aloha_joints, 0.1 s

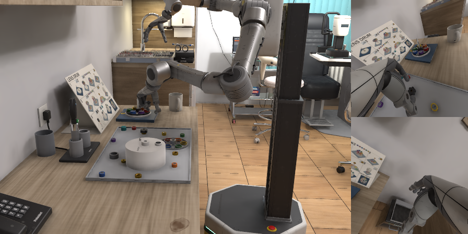R joints 71 77 -60 106 -113 69 -126, 633 -296 380, 0 0 -100, 100 -8 0, 104, tips 9 -10 133, 25 112 135, 7 113 135, -11 113 131. L joints 5 53 -21 120 59 -60 6, 507 303 120, -12 -15 -98, -83 56 2, 27, tips 14 -19 124, 17 -76 123, 7 -47 80, -11 -43 71. Torso joints 808. Base. Camera 118 1794 574, 18 -94 -30, -98 -19 1
[0.093, 0.929, -0.371, 2.086, 1.031, -1.045, 0.097, 0.26, 0.014, -0.019, 0.124, 0.017, -0.076, 0.123, 0.007, -0.047, 0.080, -0.011, -0.043, 0.071, 1.233, 1.338, -1.056, 1.842, -1.975, 1.206, -2.193, 1.00, 0.009, -0.010, 0.133, 0.025, 0.112, 0.135, 0.007, 0.113, 0.135, -0.011, 0.113, 0.131, 0.808, 0.000, 0.000, 0.000]

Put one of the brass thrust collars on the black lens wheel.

[-0.001, 1.024, -0.317, 2.063, 1.192, -0.980, -0.072, 0.22, 0.015, -0.022, 0.122, 0.018, -0.075, 0.124, 0.007, -0.047, 0.080, -0.011, -0.044, 0.071, 1.233, 1.337, -1.056, 1.841, -1.976, 1.207, -2.194, 1.00, 0.009, -0.010, 0.133, 0.025, 0.112, 0.135, 0.007, 0.113, 0.135, -0.011, 0.113, 0.131, 0.808, 0.000, 0.000, 0.000]
